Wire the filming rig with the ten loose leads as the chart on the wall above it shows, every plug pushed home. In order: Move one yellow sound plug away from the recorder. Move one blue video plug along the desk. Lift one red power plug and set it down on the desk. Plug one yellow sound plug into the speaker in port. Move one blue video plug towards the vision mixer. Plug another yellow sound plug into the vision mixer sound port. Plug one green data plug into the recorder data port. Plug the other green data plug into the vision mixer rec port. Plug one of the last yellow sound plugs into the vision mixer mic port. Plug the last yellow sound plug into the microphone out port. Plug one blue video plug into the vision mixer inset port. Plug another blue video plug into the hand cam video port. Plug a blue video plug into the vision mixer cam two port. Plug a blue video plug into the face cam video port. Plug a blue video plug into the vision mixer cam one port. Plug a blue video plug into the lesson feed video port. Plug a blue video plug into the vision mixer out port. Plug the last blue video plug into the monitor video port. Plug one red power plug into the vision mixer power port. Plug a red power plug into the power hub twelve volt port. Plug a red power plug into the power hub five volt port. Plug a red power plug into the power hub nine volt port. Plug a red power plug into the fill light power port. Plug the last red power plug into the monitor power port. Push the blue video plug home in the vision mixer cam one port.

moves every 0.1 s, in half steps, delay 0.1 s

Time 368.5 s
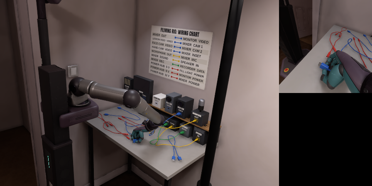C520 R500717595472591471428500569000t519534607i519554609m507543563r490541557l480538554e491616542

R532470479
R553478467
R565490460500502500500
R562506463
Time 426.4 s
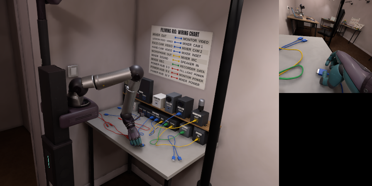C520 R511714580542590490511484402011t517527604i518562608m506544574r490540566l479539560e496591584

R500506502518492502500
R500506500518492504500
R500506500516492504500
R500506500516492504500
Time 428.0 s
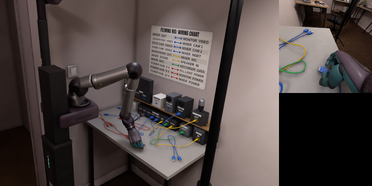C520 R512715581537591520523512404013t518525605i518562608m506544574r490540566l479539560e493584570

R499502504
R499502504500498500500
R496502507498496500500
R496502509498492500500
R496504509494494499500
R496504509492496498500e507516516
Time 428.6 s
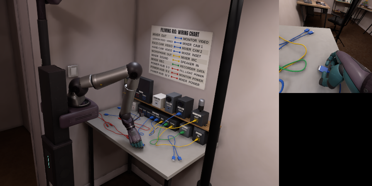C520 R511715582537591521526512404013t518525605i518562608m506544574r490540566l479539560e494584571

R496508507486500497500t499498501
R497508505482504496500
R497506503483506494500t499503501
R495504503487506495500t500507501
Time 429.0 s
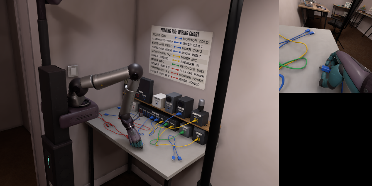C520 R511717583538591515526505403015t517523606i518562608m506544574r490540566l479539560e495587574

Rt500508500
Rt500507499
R499500498498500500500t500506497i501494497r500500499l500500499
Rt501511494i503487493m500500497r500500497l501500497
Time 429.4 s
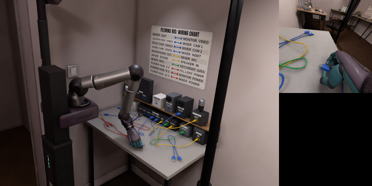C520 R511717583540591510524500403010t518529607i518563608m506544574r490540566l479539560e496590578

Rt501516492i503483491
Rt501511495i502489495m500500497r500500497l501501497
Rt500507497i499493497m500500497r500500497l501500497
Rt500503500i498498501m500500497
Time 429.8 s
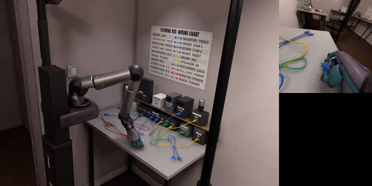C520 R511717583540591509524500403000t518536604i521552603m506544570r490540562l479540556e496590578

R498500500500500498500t499500501i498501503m500500497r500500497l500500498
R498500501501500496500m500500497r500501497l500500498
R498502501500500492500t500500501m500500497l500501498
R498504500501500488500i500499501m500500499r500502499l500501499
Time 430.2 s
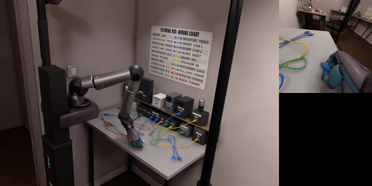C520 R511717583541591510524500403000t518536605i519552606m507545566r490540559l479539553e496590578

R498504500501502486500t500495502i499510502m500499510r500500508l500499507
R498504500501502488500m499499512l500499507
Rt499494502m499500511
R498504500501500494500i499505500m499501506
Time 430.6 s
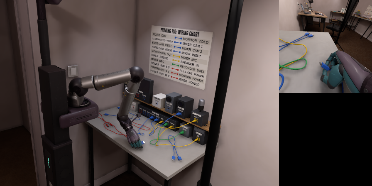C520 R511717583547588510523498403003t518533606i519560608m506543574r490541565l479539559e497592579

Rt499495502
Rm500500501
R498504501500500500500m501500499
Rt499502500i500497499m501500497r500500499l500500499
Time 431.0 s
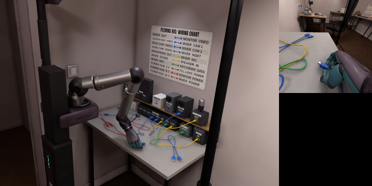C520 R511717583548587510523498403007t518532605i518563607m506544578r490541566l479539560e497593579

Rt500507498i501492497m500500496r500500497l500500497
Rt500512495i502487494l501500497
Rt499498501i500502501r500499500l501500500
R498498500t498496502i499504502m500499500r500500502l500500502
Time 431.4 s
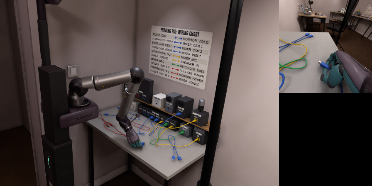C520 R511718584548587510523498403001t519535604i519558606m506544574r490541564l479539557e497594580

Rt498495503i499505503
R498500500t498495503
Ri499503502
Rt498496502
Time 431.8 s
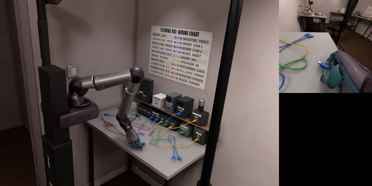C520 R511717584548587510523498403005t518533606i518562608m506543574r490541566l478539559e497593580

hold
R498500500
R498494500
R498486500i500501500
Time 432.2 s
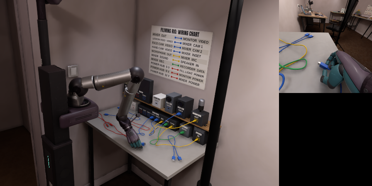C520 R511717584548587510523498403007t517532606i518563609m506543574r490541566l478539559e497593580

R498476500500502500500
R499468494492510500500t501500500i500498499
R499464487482522500500t501502499
R498466481469536503500
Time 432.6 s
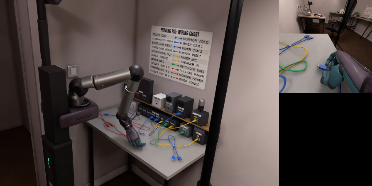C520 R511714583548587507521496402009t517529608i518563608m506543574r490541566l478539559e496590580

R499468477458550504500
R497474477454554506500
R497482477457552508500e508538535
R496492483468538507500e510540521
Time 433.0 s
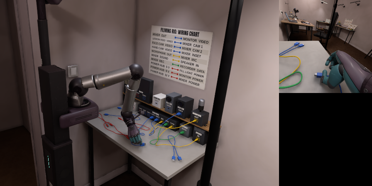C520 R511709578545587477497476403007t517531607i518563608m506543574r490541566l478539559e496590586

R496498489480524506500e506526510
hold
hold
R499500498498502500500
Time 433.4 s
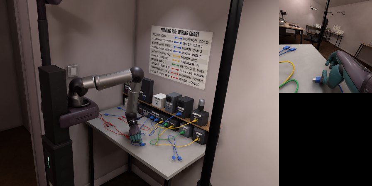C520 R510708576538584462485465408007t517531607i518563608m506543574r490541566l478539559e497595589

hold
hold
hold
R500500500500494500500t500500499i500498499
R502502499500486500500t501503498i501495498m500500499r500500499l500500499
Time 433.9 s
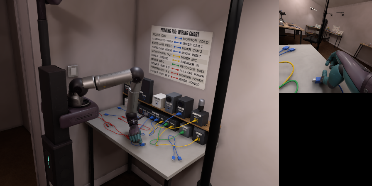C520 R510708576538584461485464408007t517531607i518563608m506543574r490541566l478539559e497596589

R504502499500476500500t500501499i500497499m500501500r499500500l501500500
R507502497500468500500t500500501i500501500
R507502497500470500500r500500501l500500501
R507502497500474500500
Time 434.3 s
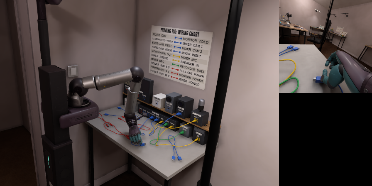C520 R511709576541584465494464407004t517533606i518560607m506544574r490541566l479539559e497595590

hold
hold
R499498498500496500500
hold
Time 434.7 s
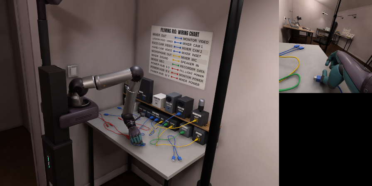C520 R512709576545584470504464407006t517532607i518562607m506544574r490541566l478539560e496595591

hold
R498500500
hold
R500502500
R500504500
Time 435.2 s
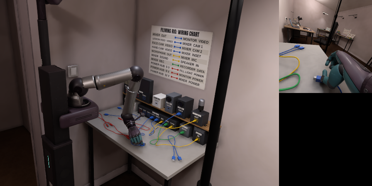C520 R512709576545584470505464407006t517532607i518562608m506544574r490541566l478539560e496594591

R500506500
R498508500
R498508501
R497508503
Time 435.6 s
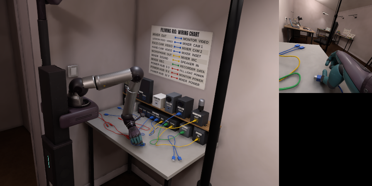C520 R513710576545584470505464407005t518532606i518562608m506544574r490541566l478539560e497595591

R496508507
R496508509
R495506513500500500500
R494506515
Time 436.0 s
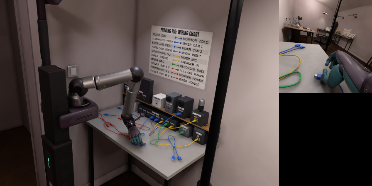C520 R512711577545584470505465407003t518535605i518562608m506544574r490541566l478539560e497596592

R494506515t499496502
R494506515t498495502
R495508513
R495510513t498494503
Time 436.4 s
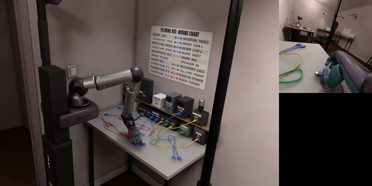C520 R512711579545584470505465407002t519535604i518562608m506544574r490541566l478539560e497597593

R495514511502498500500t498493504
R496516507506496501500t497492504
R499518504516492504500t497491505
R502518499525488506500t496489506
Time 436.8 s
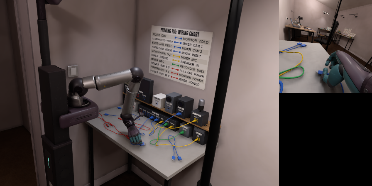C520 R511712581545585472506466406001t519537602i518562608m506544574r490541566l478539560e497597594

R503520495533486508500t496489507e501474443
R504520493537484509500t496488507
R506516493539482509500t497493504
R502512499539482509500
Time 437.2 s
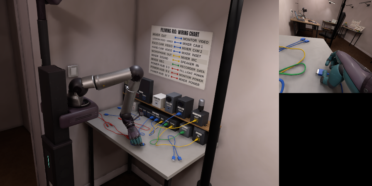C520 R512714582543590493515485402008t517530605i518562608m506544574r490541566l478539560e496591585

R500512500533484510500t497495503
R500512500527488508500t498496502
R500510502518492504500t498497502
R498508501510494502500t498497501
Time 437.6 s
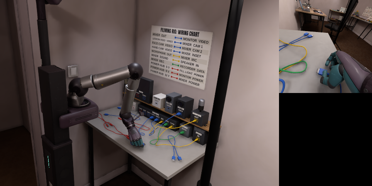C520 R512715582540591510522501402008t517530605i518562608m506544574r490541566l478539560e495587578

Rt498498500
R498506501t498499500
hold
Rt498498501
hold
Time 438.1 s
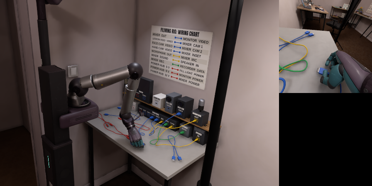C520 R512715583539591513524504403007t517531603i518562608m506544574r490541566l478539560e495586575

Rt500500503i500497500
R498504501498498500500t500501503
R498502501496494499500t500501503
R499504504496492499500t499502502i500499500
R499504504494490499500t499500501i500498499
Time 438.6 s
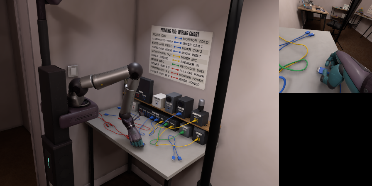C520 R512715583539591513525503403004t518533604i518559608m506544574r490541566l478539560e495586576

R499504504494492499500t500505499i501493497m500500498r500500498l501500498
R497504505494492499500t500509497i502489494m500500497r500500497l501500497
R497504505t501510496i502490494m500500497
R496502507t499497504i499505503m500500502r500500501l500500502
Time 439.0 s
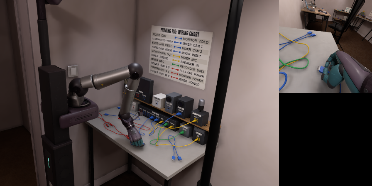C520 R512715584539591512530500404000t519539602i520552604m506544572r490541564l479539557e495587577

R494502507498500500500m500500502l500500502
R494502509m500500502
Rt498494504i499505502m500500501r500500501l500500501
R496506507498500500500t498493504i499505502
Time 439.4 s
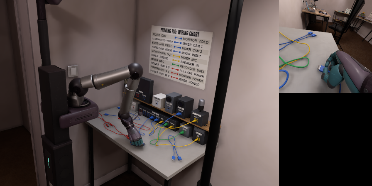C520 R512715585539591511530499405000t519538604i519557606m506544573r490541566l479539559e495587579

R497506505t498493504i499504502
Rt498493504
Rt498493505
Rt499498502i500500501
Rt500502499i501496498m500500498r500500498l500500498
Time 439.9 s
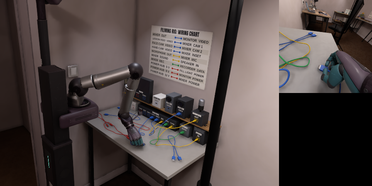C520 R511715585539591511530498405000t518536605i518559607m506544574r490540566l479539560e495587580

Rt500506497i501492496m500500497r500500497l501500497
Rt500505498i501494497r500500498l501500498
Rt499500501i500500501m500499500l501500500
R498504500t499494503i499506503m500500502r500500502l500500502
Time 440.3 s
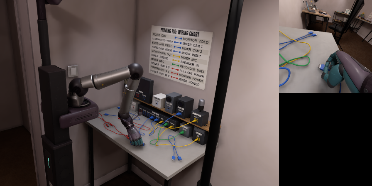C520 R511715586539591511530499405000t519541602i519553604m506544571r490540564l479539557e495588580

Rt499492504i499508504
R498506501t498491504i498508504m500500502
Rt498491504i498508504
Rt498492504i498507504
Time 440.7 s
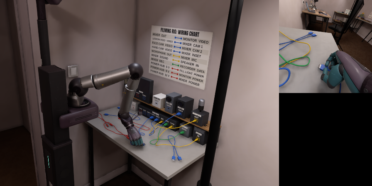C520 R511715586539591511530498405000t519536604i519558606m507543574r490540566l479539559e495588580

Rt498493504
Ri499505503
Rt499501500i500498500m500500499
Rt500506498i501493498m500500497r500500497l500500498
R498510500t500505498i501494498m500500498r500500498
R498512500t499501500i500499500r500500499l500500499
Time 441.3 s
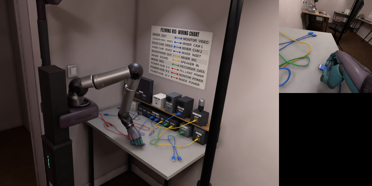C520 R511715586539591511530498405001t518535604i519559606m507543573r490540565l479539559e495588580

R498512500t499494503i499506503m500500502r500500502l500500501
R498514500t499493504i499508504l500500502
R499516498t498491505i498509505
Rt498491505i498510505
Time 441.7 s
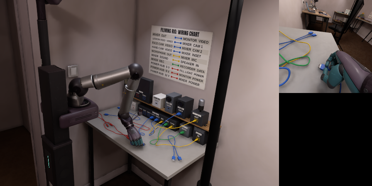C520 R511715586539591511530498405000t519536602i519556604m507543573r490540565l479539559e495588580

Rt498491506i498510506
Rt497491506i497510506
Rt497491506i498510506
Rt498495503i499503503
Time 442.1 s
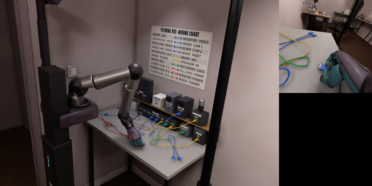C520 R511715585540591511530498405004t519533604i518561605m507543574r490540566l478539559e495588580

Rt499501501i500497501m500500498r500500498l501500498
Rt499507499i501492498m500500497r500500497
R498516501t500512497i502488496m500500497l501500497
R496514501t499510498i501492498m500500497r500500497l501500497
Rt499503501i500499502m500500497r500500497
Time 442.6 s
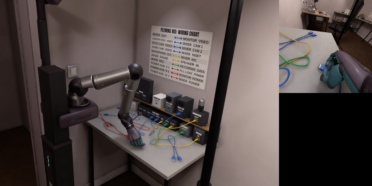C520 R511716586540591511530498405000t520537602i519556603m507543571r491540563l479539557e495589580

R495508495t498498504i499505505m500500497l500500498
R495508495t498496504i499506505m500500497r499500497l500500498
Rt497494504i498507505m500500497l500500498
Rt497493504i498508505l500501498
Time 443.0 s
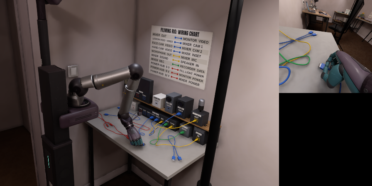C520 R511716586539591511530498405000t520540601i520554602m507543567r490540560l479539554e495589580

Rm500501499r500502499l500501499
Rt498494504m500501501r500502501l500501501
Ri499507505m500500503r500501502l500500502
Rt498495504r500500503l500500503
Rm500500503
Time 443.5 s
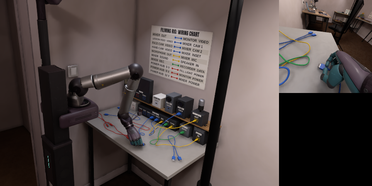C520 R511716586539591511530498405000t520537602i519556603m507544567r490542559l478540554e495589580

R499510498502500500500t498500503i499502504r500499502
Rt498502501i499499502m499500500r500500499l501500500
R501510496504500501500t499504500i500497501m500500497r500500497l501501498
R501510494t499502500i500499501
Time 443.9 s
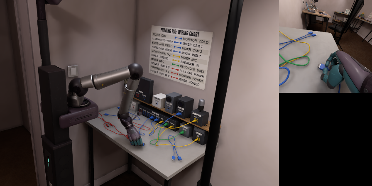C520 R511715586540591511530498405000t519537603i519557604m506544569r490541561l479540556e495588580

R501508494505498503500t499500502i500501502m500500497r500501497l500501498
R501508494507496504500t498498503i499503503m500501498l500500498
R501506494511494505500t498497503i499504503l500500499
R501506494515492506500i499504503m500500501r500500501l500499501
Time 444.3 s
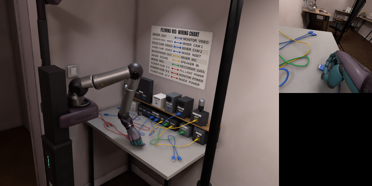C520 R511715585538591514531501405000t519539603i519555604m507544565r490542558l478541553e495587578

R501506496521490507500t499496503i499504503m500499503r500499502
R501506496525490508500i499504503m500499504r500499503l501499503
R502506499525488508500r500499503
R502506500523490507500t499497502m500500503l501500502
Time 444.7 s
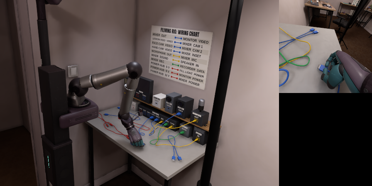C520 R511715585534591525535512407000t519537604i519556604m507543568r490541560l479540555e494584572

R502506500517492506500i499504503r500500502l500500502
R500506502512494503500m500500502r500500502
hold
R499506504504498501500m500500501
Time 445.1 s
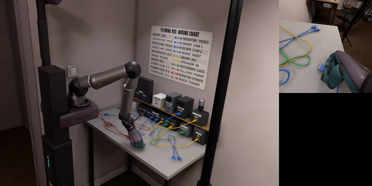C520 R512715585531589534538521410000t518535604i519557604m507543571r490541563l479540557e492582565

Rm500500501
Rr500500501l500500501
hold
R500500500500500500500
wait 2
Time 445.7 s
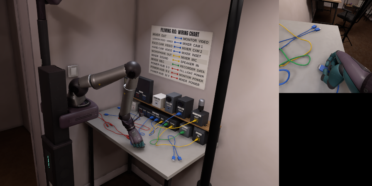C520 R512715585530589535539522411000t518535605i519557604m507543572r490541564l478540558e492582564

hold
R498500500
Rm500500501
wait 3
R498502501
R498506501t500498501i500501500r500499501
R500506502498500500500t499497501i499502500m499500502l500499501
Rt499496502i499503501r500500502
